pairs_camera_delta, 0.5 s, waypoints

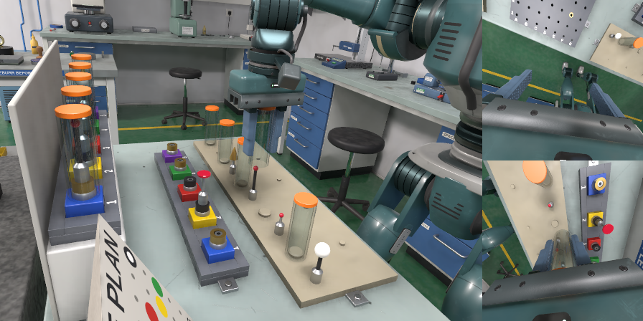R 32 -24 558, -8 90 42, -89 12 -43, 34. L 332 -37 272, -8 90 42, -51 -40 76, 110. Base. Camera 1213, 8 -90 -42

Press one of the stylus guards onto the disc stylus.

R: position x=-19 y=+1 z=-6 grip=-3 | L: position x=+0 y=+0 z=+0
